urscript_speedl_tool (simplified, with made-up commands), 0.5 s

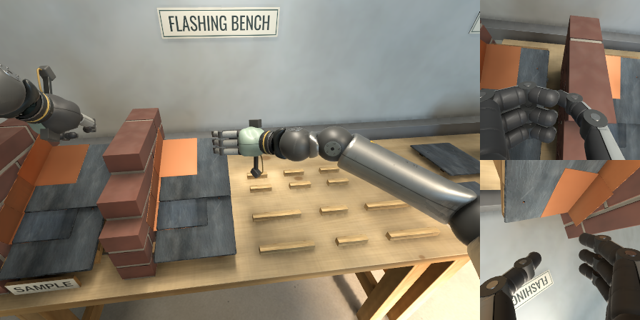R -43 343 581, -74 30 61, -67 -24 -70, 49, tips 0 -34 145, 23 33 147, 0 33 147, -23 33 146. L -377 262 497, -8 67 74, 99 -2 12, 0, tips 0 0 145, 23 -11 108, 0 -11 108, -23 -11 108. Base. Head -10 35. Camera 666, 0 58 81, 100 0 0

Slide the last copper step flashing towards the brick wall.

right: speedl(in_tool([-0.005, -0.012, -0.045, 0.00, 0.00, 0.00]), a=5)
right: rq_move(155)
right: set_thumb([0.000, 0.000, 0.000])
right: set_index([0.000, 0.000, 0.000])
right: set_middle([0.000, 0.000, 0.000])
right: set_ring([0.000, 0.000, 0.000])
left: speedl(in_tool([0.000, 0.000, 0.001, 0.00, 0.00, 0.00]), a=5)
left: rq_move(254)
left: set_thumb([0.000, 0.000, 0.000])
left: set_index([0.000, 0.000, 0.000])
left: set_middle([0.000, 0.000, 0.000])
left: set_ring([0.000, 0.000, 0.000])
set_base([0.000, 0.000, 0.000])
set_head([0.00, 0.00])
